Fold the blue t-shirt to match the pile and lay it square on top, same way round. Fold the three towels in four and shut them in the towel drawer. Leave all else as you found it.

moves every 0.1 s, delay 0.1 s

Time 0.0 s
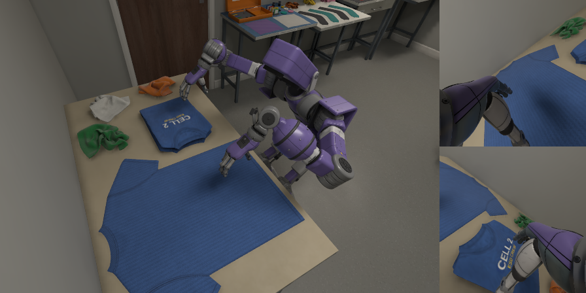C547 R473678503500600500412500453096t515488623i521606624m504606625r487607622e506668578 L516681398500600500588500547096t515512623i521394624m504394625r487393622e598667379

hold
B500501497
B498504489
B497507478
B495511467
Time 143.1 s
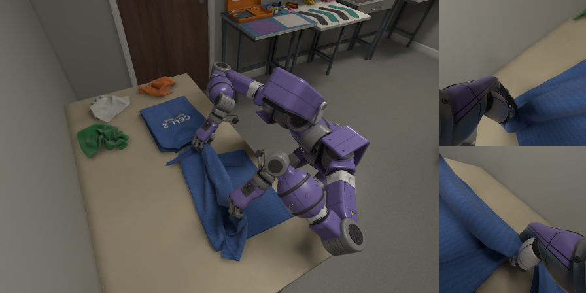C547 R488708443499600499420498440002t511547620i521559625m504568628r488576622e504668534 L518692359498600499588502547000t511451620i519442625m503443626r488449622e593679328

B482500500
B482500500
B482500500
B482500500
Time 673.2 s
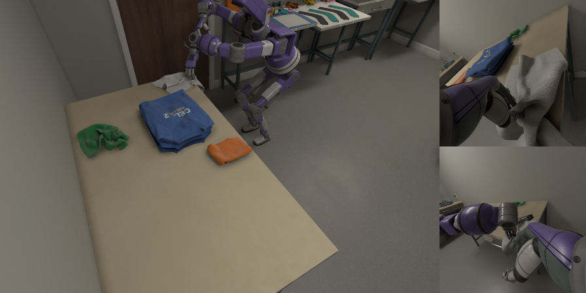C547 R482681662548572449426501433046t515517624i521577626m504578626r487578622e494669774 L457718610500600499526501597003t513460622i521442625m504442625r487447622e528671596

R506462494476503470500
R497460498477506467500
R488460501478508464500
R481463504480510461500
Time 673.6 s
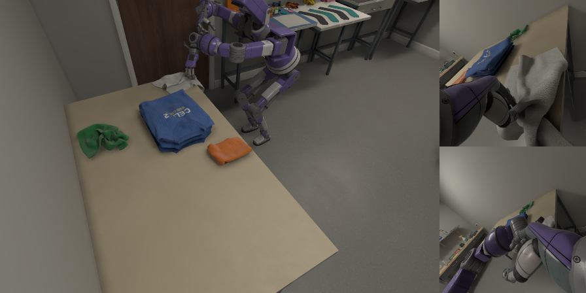C547 R488665658567528431427509432046t515517624i521577626m504578626r487578622e497672777 L457718610500600499526501597003t513460622i521442625m504442625r487447622e528671596

R474468508482510457500
R470475510484509454500
R466482512485508450500
R464490513487506446500
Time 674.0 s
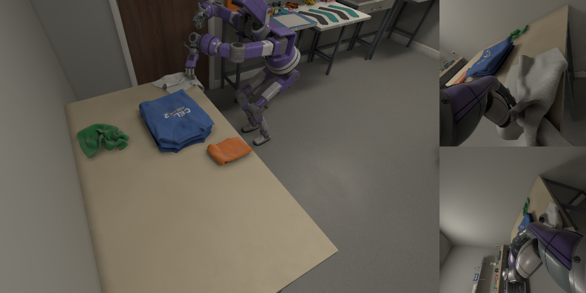C547 R479648660557472423430532437046t515517624i521577626m504578626r487578622e499674779 L457718610500600499526501597003t513460622i521442625m504442625r487447622e528671596

R464498514487504443500
R464506513487502441500
R466513513487501441500
R470519512488500442500
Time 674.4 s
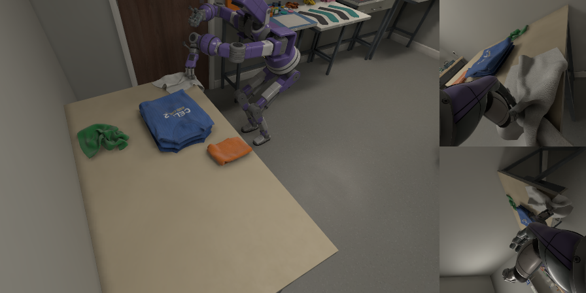C547 R462644666510430430463563432046t515517624i521577626m504578626r487578622e502675781 L457718610500600499526501597003t513460622i521442625m504442625r487447622e528671596

R473525512488500441500
R476530511487500441500
R482533509487500445500
R487536508487500445500
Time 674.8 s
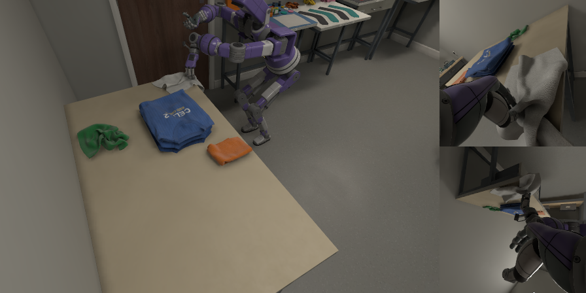C547 R446654672443440444523554419046t515517624i521577626m504578626r487578622e504676783 L457718610500600499526501597003t513460622i521442625m504442625r487447622e528671596

R493538507487500446500
R498538506488501447500
R502536505488501449500
R507533503489501452500
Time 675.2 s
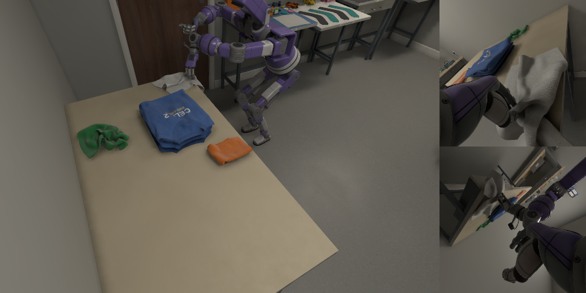C547 R442669675415481451547515413046t515517624i521577626m504578626r487578622e507675785 L457718610500600499526501597003t513460622i521442625m504442625r487447622e528671596

R511531502489500454500
R513526502490500457500
R515523501490500460500
R516519500490500462500
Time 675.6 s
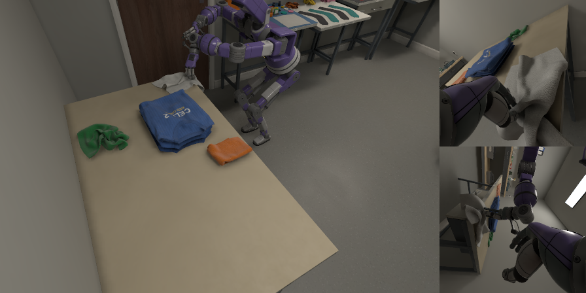C547 R445684676419531451540469414046t515517624i521577626m504578626r487578622e509675786 L457718610500600499526501597003t513460622i521442625m504442625r487447622e528671596

R517516500491501464500
R516513500492501467500
R515510499492501470500
R514507499493501473500
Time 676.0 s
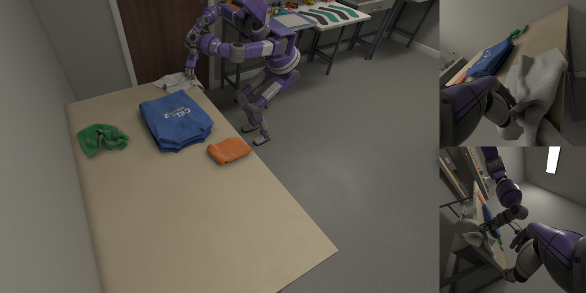C547 R453694676447564445512441420046t515517624i521577626m504578626r487578622e510674787 L457718610500600499526501597003t513460622i521442625m504442625r487447622e528671596

R513505499494500476500
R511504500495500480500
R509503500496500484500
R507501500497501487500
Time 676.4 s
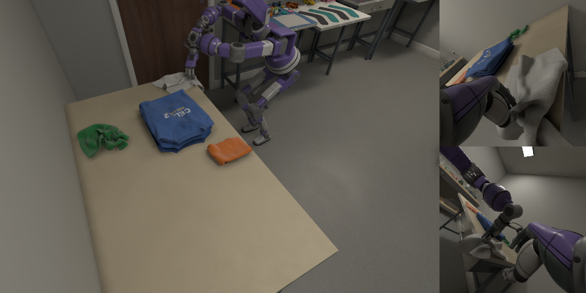C547 R459697676470573439489433426046t515517624i521577626m504578626r487578622e511674787 L457718610500600499526501597003t513460622i521442625m504442625r487447622e528671596

R505500499498500490500
R503500499499500494500
hold
hold
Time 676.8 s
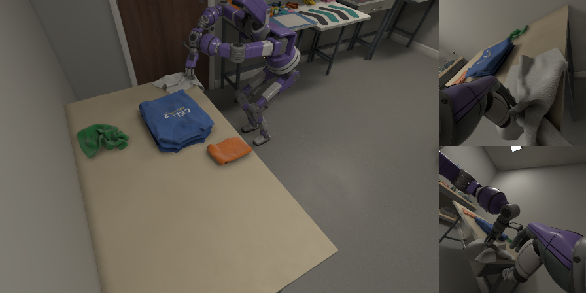C547 R462697675481575436479433428046t515517624i521577626m504578626r487578622e512674787 L457718610500600499526501597003t513460622i521442625m504442625r487447622e528671596

hold
L500500500500502500500
L499500500500504500500
L499500500500506500500
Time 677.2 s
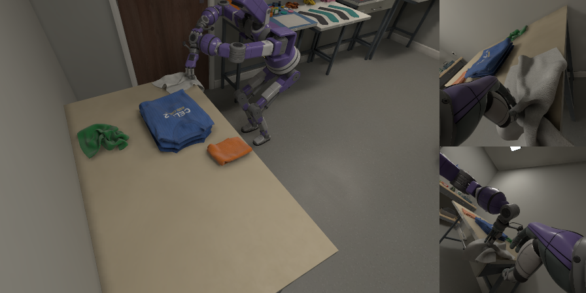C547 R462697675481575436479433428046t515517624i521577626m504578626r487578622e512674787 L457718610500600499527501596003t513460622i521442625m504442625r487447622e528671595

L499499500500507500500
L499499500500509500500
L498500500500511500500
L498500500500512500500
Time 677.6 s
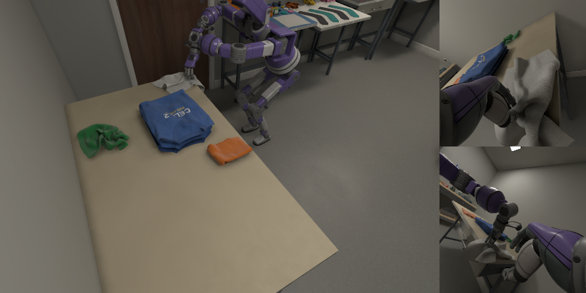C547 R462697675481575436479433428046t515517624i521577626m504578626r487578622e512674787 L456718610500600498536501593003t514460622i521442625m504442625r487447622e529670593

L498500500500512500500
L499500500500512500500
L499500500500512500500
L498500500501512501500
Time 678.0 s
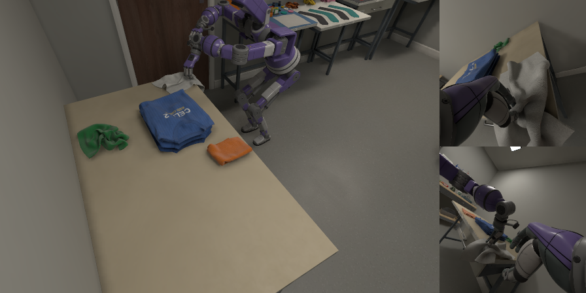C547 R462697675481575436479433428046t515517624i521577626m504578626r487578622e512674788 L455718610500600498553502585003t514460622i521442625m504442625r487447622e531671590

L498499500501512501500
L498500500500513500500
L498500499500512500500
L498500500500512500500e507497492
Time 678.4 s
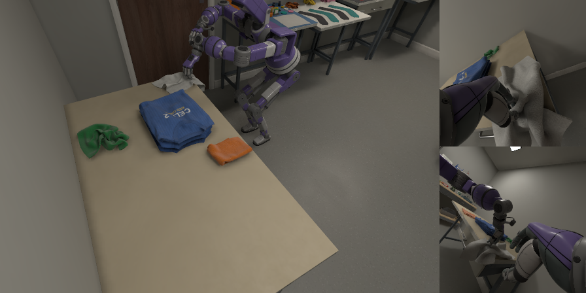C547 R462697675481575436479433428046t515517624i521577626m504578626r487578622e512674787 L454718610499600499567502574003t515460622i521442625m504442625r487447622e534671586

L499500500500512500500i499510497
L499499500500512500500
L498499499500512500500m501505498
L498500499500512500500t502488496
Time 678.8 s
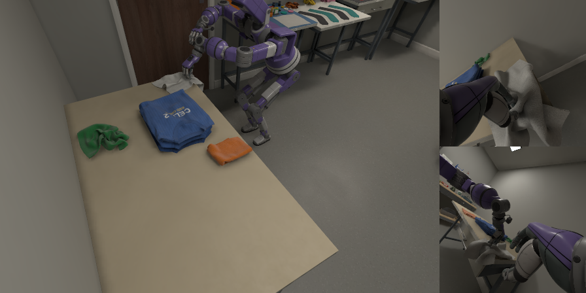C547 R462697675481575436479433428046t515517624i521577626m504578626r487578622e512674788 L454717610499600499579502561003t515460623i521442625m504442625r487447622e537670583

L498500500501512500500m500505498
L498500500501512501500
L498500500500512501500m500505498r500501500
L499500500500511500500i500511496
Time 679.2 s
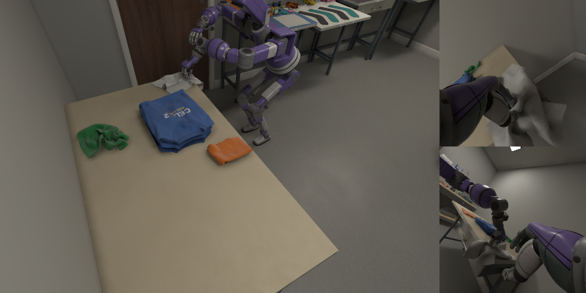C547 R462697675481575436479433428046t515517624i521577626m504578626r487578622e512674788 L453717610498600499588502547003t516460623i521442626m504443625r487447622e539671580

L499500500500509500500
L499500500500506500500
L499500500500504500500
L499500499500503500500
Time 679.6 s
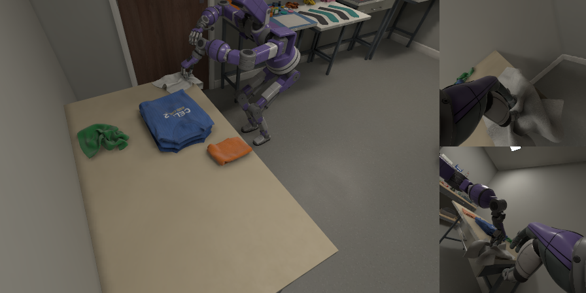C547 R462697675481575436479433428046t515517624i521577626m504578626r487578622e512674787 L453717610498600499593502537003t516460623i521442626m504443625r487448622e541672578

L500500499
hold
hold
hold
